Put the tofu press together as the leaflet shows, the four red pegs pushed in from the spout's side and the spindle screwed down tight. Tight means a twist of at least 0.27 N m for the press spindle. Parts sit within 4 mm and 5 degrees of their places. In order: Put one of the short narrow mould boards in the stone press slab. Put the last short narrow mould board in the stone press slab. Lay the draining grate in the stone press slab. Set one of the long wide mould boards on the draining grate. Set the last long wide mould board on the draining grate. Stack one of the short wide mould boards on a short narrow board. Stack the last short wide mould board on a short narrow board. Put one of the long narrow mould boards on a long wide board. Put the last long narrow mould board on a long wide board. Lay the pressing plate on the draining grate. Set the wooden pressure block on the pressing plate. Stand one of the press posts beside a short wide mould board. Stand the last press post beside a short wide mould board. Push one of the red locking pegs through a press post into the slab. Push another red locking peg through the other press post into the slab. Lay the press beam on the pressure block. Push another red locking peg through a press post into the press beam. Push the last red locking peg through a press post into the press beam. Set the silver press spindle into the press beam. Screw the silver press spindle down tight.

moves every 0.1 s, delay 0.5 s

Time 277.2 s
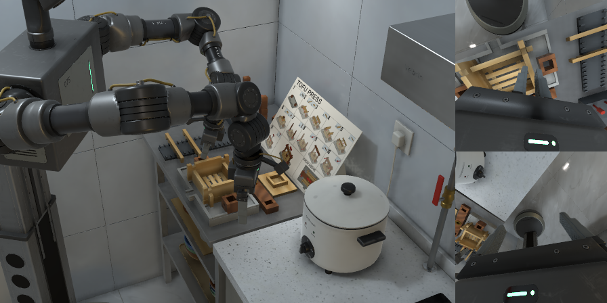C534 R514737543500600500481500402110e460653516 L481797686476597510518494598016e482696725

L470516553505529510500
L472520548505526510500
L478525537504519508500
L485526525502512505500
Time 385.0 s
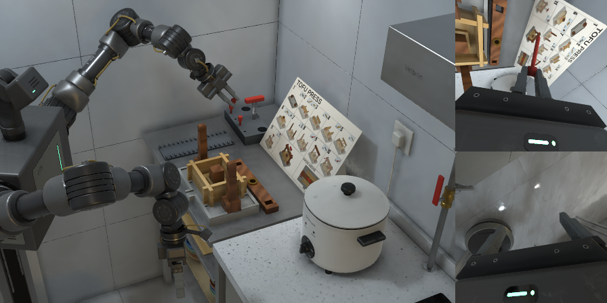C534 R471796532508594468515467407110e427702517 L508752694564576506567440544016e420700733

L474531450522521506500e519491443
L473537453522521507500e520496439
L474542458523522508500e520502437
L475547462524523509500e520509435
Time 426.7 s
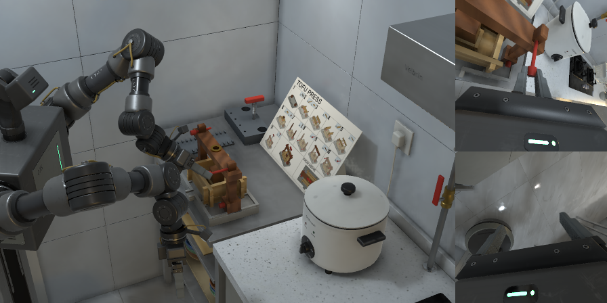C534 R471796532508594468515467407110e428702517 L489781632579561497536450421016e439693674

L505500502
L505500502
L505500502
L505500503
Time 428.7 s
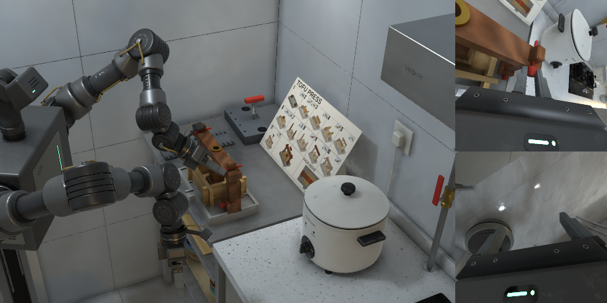C534 R471796532508594468515467407110e428702517 L500781637579561497536450421016e442698685

R505458504495497490500 L487499494
R508448506493496487500e477465518 L479496490502499499500
R510442508491495485500e471458528 L474492489505499498500e487482462
R509444509492496486500e473463527 L479483492507499496500e482478463
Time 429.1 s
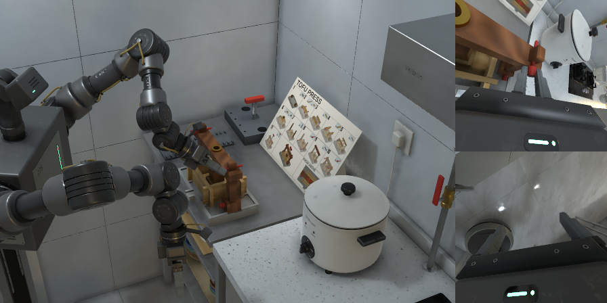C534 R471794532509594467514466407110e427701517 L500781637579561497536450421016e442698685

R507453508494497489500e479475520 L489474500509498496500
R506468507496498494500 L504470512511497495500
R505480505 L515471523512497495500
R504490503 L519476529512498496500
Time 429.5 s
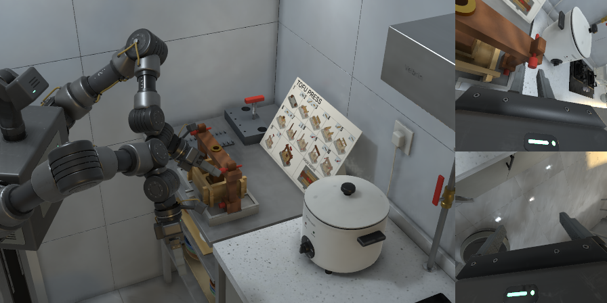C534 R474776534524589461513457411110e420691520 L494780634579561498536451421024e441695680

R502496501500500499500 L518480530510498496500
L514486523506499497500
L509490514503499499500
L504495507
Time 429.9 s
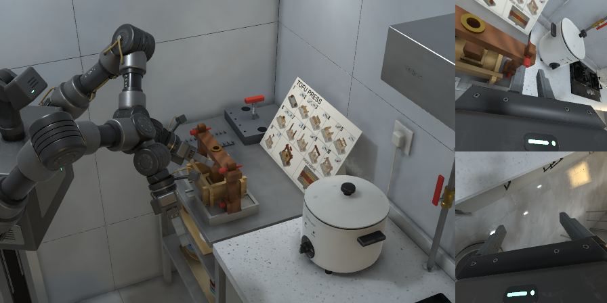C534 R477759537537581455510449415110e411679529 L491769636583555509535460415024e434687670

hold
L500500500
hold
hold
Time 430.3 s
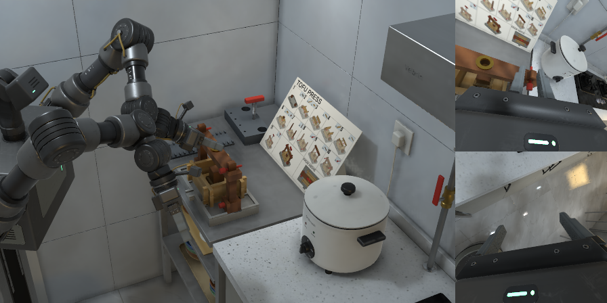C534 R477757538538581455510448415110e410678530 L498762646585550516535469412024e432685676

B503500503
B513500510
B526500520
R505502501500500501500 L505503502 B539501530
R506503502 B549502539
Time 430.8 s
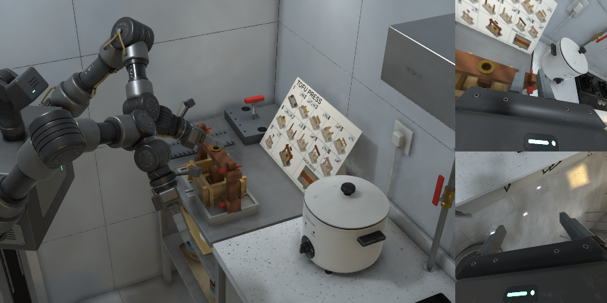C534 R477757538538581455510448415110e410679530 L499761647585550517536469412024e431684677

B556502543
B560502545
L498499500 B561503547
B557503545
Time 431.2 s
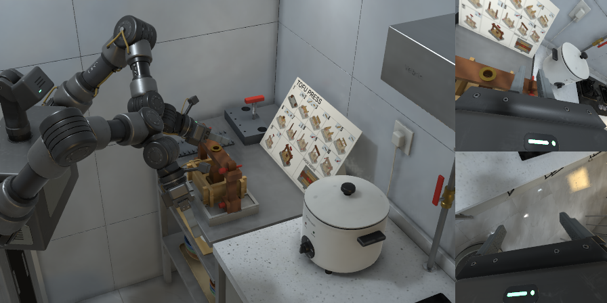C534 R487756542540581457513448415110e418678531 L503760653585549521539469413024e435684679

R499499501 B552502539
B542501531
B531501524
L497497498 B517501514
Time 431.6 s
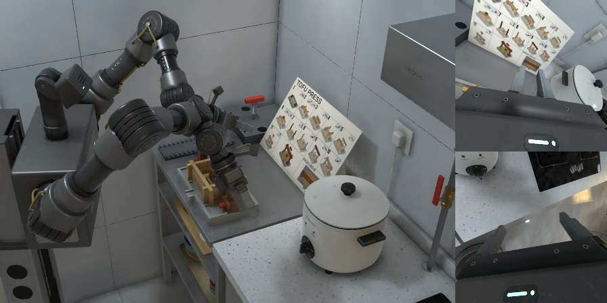C534 R521757562545581462525448418110e452679541 L523761674581550532551469419024e450685691

R495497497 L496496497
hold
hold
L500500500
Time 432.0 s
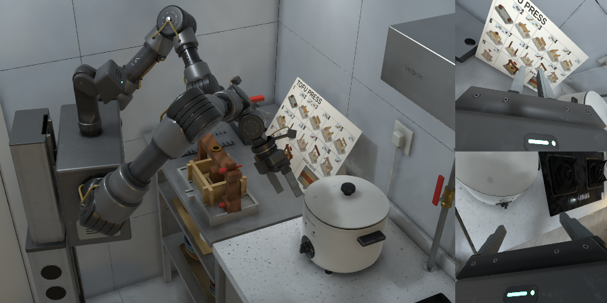C534 R547757583548581468534448421110e482679555 L536762694576550541560469426024e462685702

hold
hold
hold
hold
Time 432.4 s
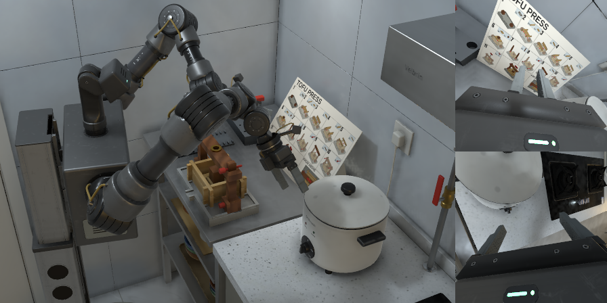C534 R549757585549581468535448422110e488679557 L537761696576550542560469427024e464684705

hold
hold
L500502508498499500518 B500500500
L499503517495497499500
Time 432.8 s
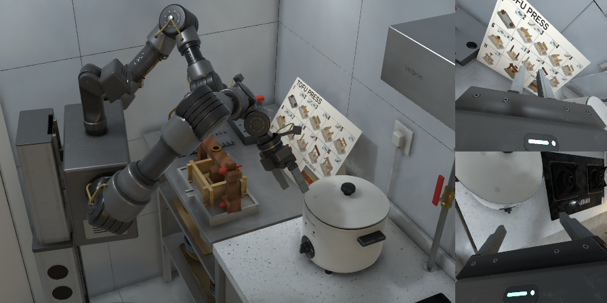C534 R550757585549581468535448422110e488679557 L537761696576550542561469427024e464685705

L498505525488493498500
L498506530482490497500
L498507534476486496500
L498508536472482496500
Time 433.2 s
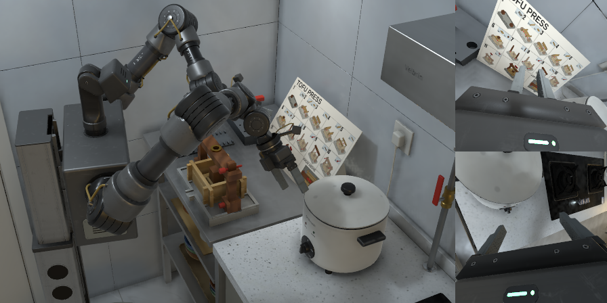C534 R550757585549581469535448422110e488678557 L537761696576550542561469427024e464684705

L497508535471479496500
L497507534472478496500e482513537
L497507534472477496500e482514534
L498507534472476496500e483515531
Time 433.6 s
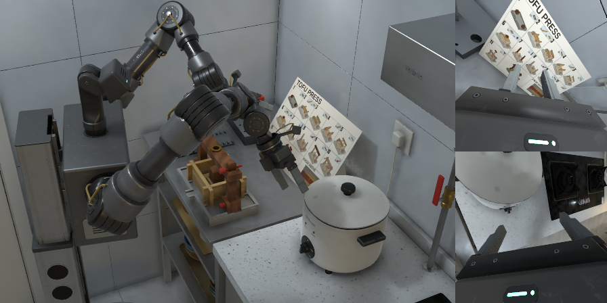C534 R550757585549581469535448422110e488678557 L536763707573555540567454441042e461687717

L497508534473475497500e485518529
L497508534474475498500e489525529
L497508534475473499500e491525526
L497508534476472499500
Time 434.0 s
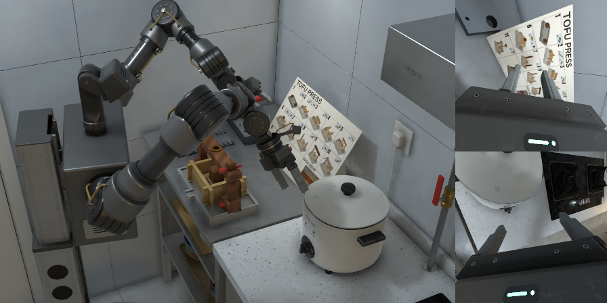C534 R550757585549581469535448422110e488678557 L535767722565567536574434487042e454693735

L497508533477472499500
L497509532478472500500
L497509533479470501500
L497510533480469501500e502507503
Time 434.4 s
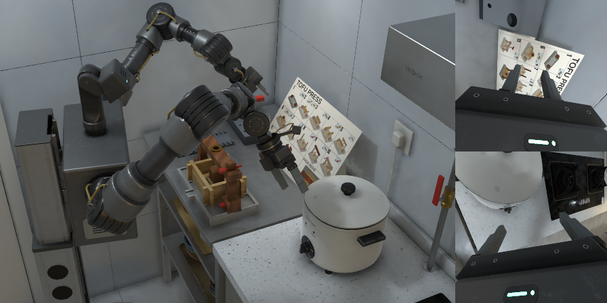C534 R549757585549581469535448422110e488679557 L534770736556577530567437539042e448701748

L497510533481469502500e504505501
L497510533482469502500
L497512534484468503500
L496514535485469503500
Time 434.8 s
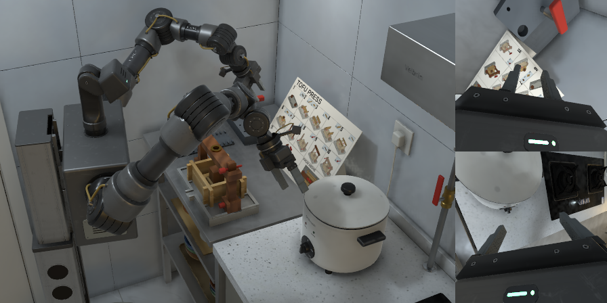C534 R549757585549581469535448422110e488679557 L533774750545586523541457580042e445708755

L497517533488474503500
L498518528492480503500
L499517519496488502500
L499514511498494501500
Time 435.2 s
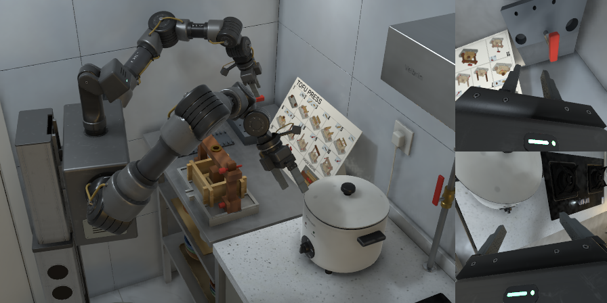C534 R549757585549581469535448422110e488678557 L532778763534593516501483598042e447712756

L499508505
L500503502
hold
hold
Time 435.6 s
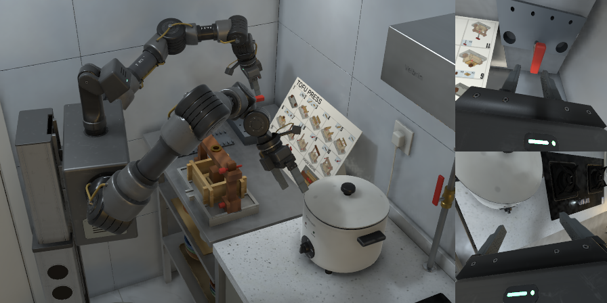C534 R550757585549581468535448422110e488678557 L531785776525596511467498594042e453717754

hold
hold
L499505500
L499511500500501500500
L500516501
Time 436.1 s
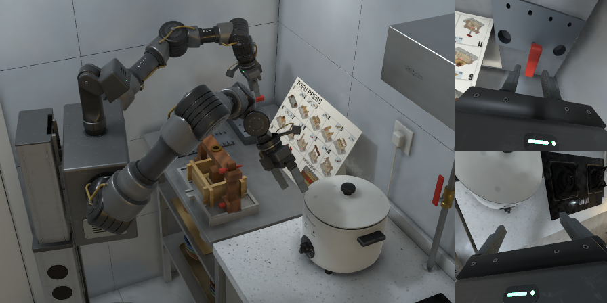C534 R549757585549581469535448422110e488678557 L530788778524597511464499593042e455720754

L500519501
L500516500
L500512500
L499506500
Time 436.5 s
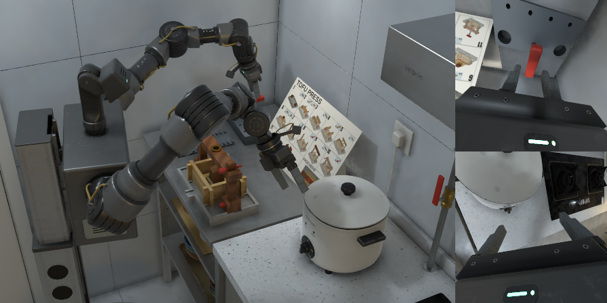C534 R549757585549581469535448422110e488678557 L530789778524596511464498593042e455721754

L499503500
hold
hold
L500499500500500500468
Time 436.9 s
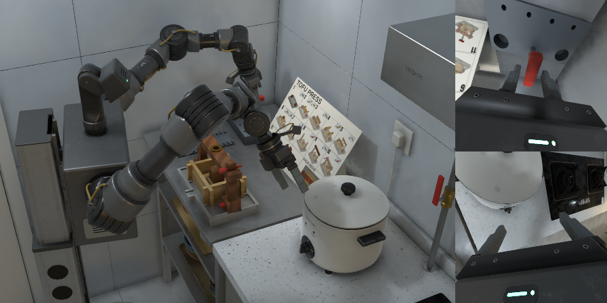C534 R550757585549581468535448422110e488678557 L531796779524597510465499594042e455724756

hold
hold
hold
hold
hold
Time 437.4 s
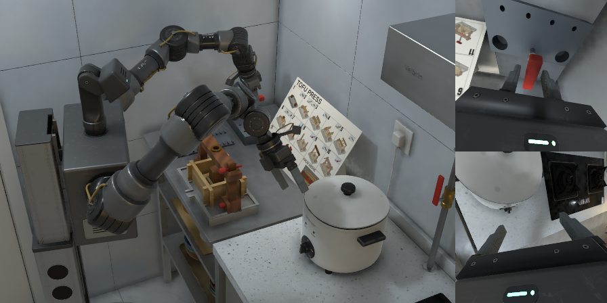C534 R550757585549581469535448422110e488678557 L530798779524597511465498594042e454725757

hold
hold
L500492499
L500483499
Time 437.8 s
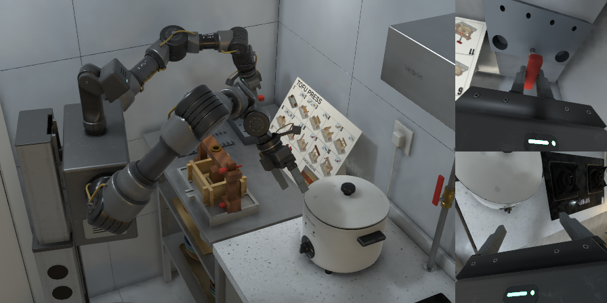C534 R550757585549581468535448422110e488678557 L530797779524597510465499594022e454725757

L500474499
L499468497
L496465489500496500500
L492466478499491501500e494477493
L487467463497482502500e492470490
L484469452495475502500e492463484
L481471446494469503500e493459478
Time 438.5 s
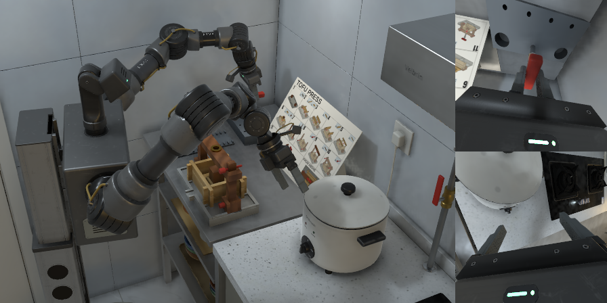C534 R550757585549581468535448422110e488678557 L530792779524597510465499594021e455722755

L480474444495465504500e496462474
L480477444496464504500e499464471
L480479443496463503500e499465468
L480480443497463503500e499467465
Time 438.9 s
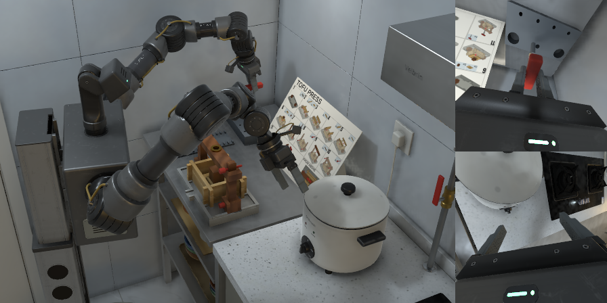C534 R550757585549581468535448422110e488678557 L528778770522597512453500588021e453713752

L479479442498463504500e500468462
L479480442499464503500e501471460
L479481442500464503500e501475460
L479482442501463503500e501477458
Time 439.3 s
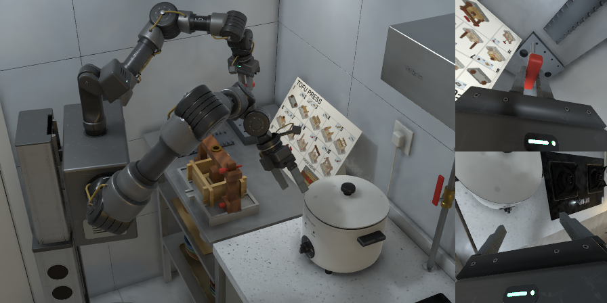C534 R550757585549581468535448422110e488678557 L520768748512598513418502557021e450697743

L480482443502463503500e500478455
L480483442503464503500e500481454
L480483441504464503500e499484453
L480485440505466502500e498487455
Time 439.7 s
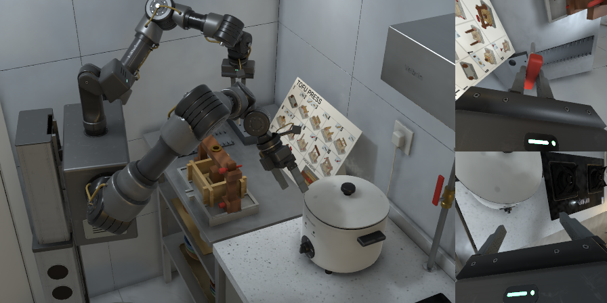C534 R550757585549581468535448422110e488678557 L512759724501599514400500508021e450684728

L480486441505469502500e497489456
L482490447504477502500e497492464
L485494456502485501500e496494473
L490501469501492501500e499498485
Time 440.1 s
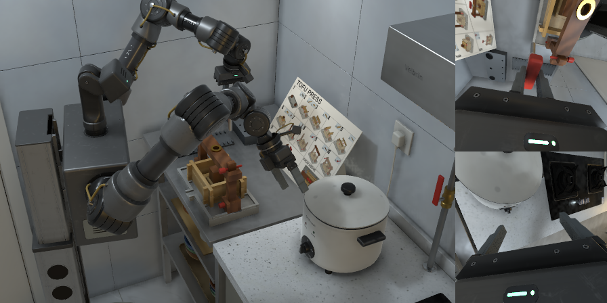C534 R550757585549581468535448422110e488679557 L503752701490598515410497457021e449675710

L494505481e502501495
L498504491
hold
hold
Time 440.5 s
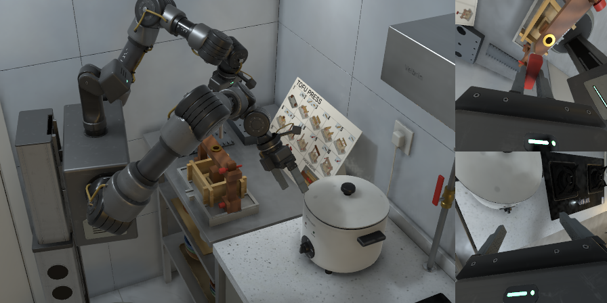C534 R550757585549581468535448422110e488678557 L495747678481597516436500424021e448670693

hold
hold
hold
L500500500500499500500
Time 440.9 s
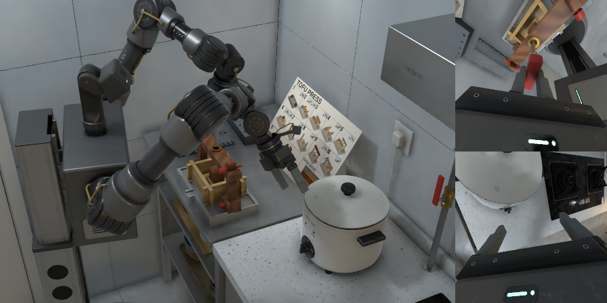C534 R550757585549581469535448422110e488678557 L493748669479596516441501419021e448670689

L500501501
L500502501
L499503501
L499504500
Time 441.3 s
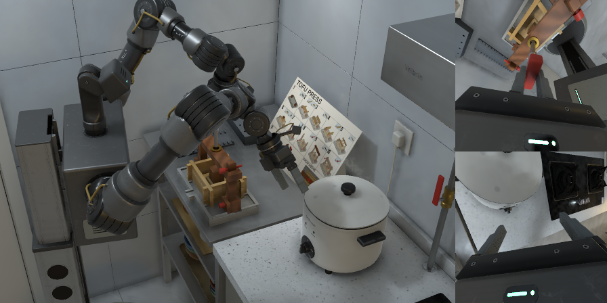C534 R550757585549581469535448422110e488678557 L493748668479597516441500419021e448670689

L500505500
L500505500
L500505500
L500505500
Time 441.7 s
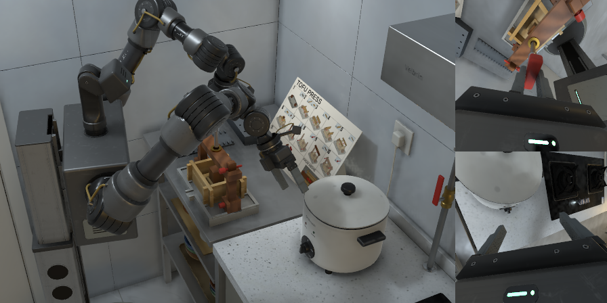C534 R550757585549581469535448422110e488678557 L493748669479597516442500419021e449670690

L499505500
L499505500
L500505500
L500505499
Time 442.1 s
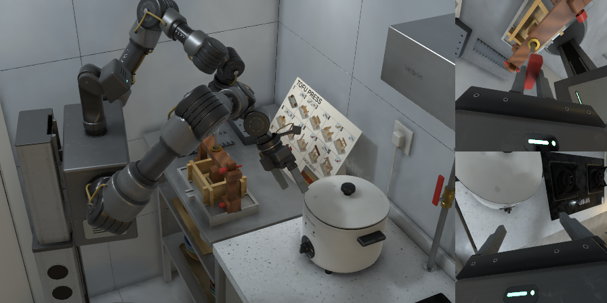C534 R550757585549581469535448422110e488678557 L493751669479597516442500419021e450671691

L500505499
L500505500
L500505500
L499505500
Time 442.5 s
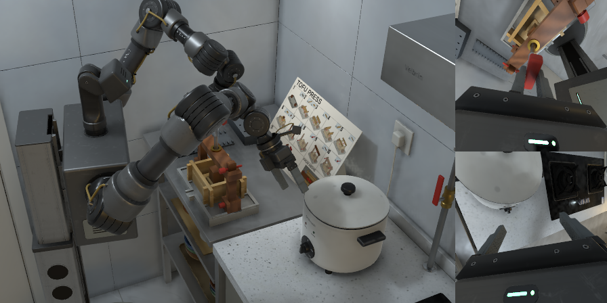C534 R550757585549581469535448422110e488678557 L493753669479597516442500419021e452672693

L499505500
L500505500
L500505500
L500505500
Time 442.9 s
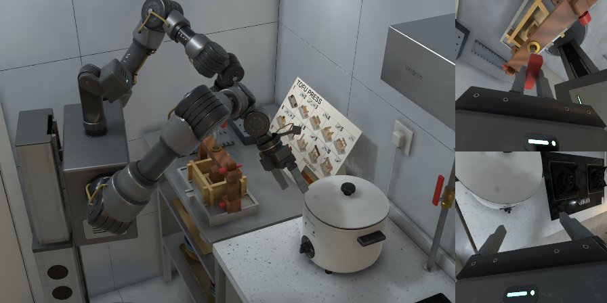C534 R550757585549581469535448422110e488678557 L493756669479597516442500419021e453673694

L500505500
L499505500
L499505500
L500505500
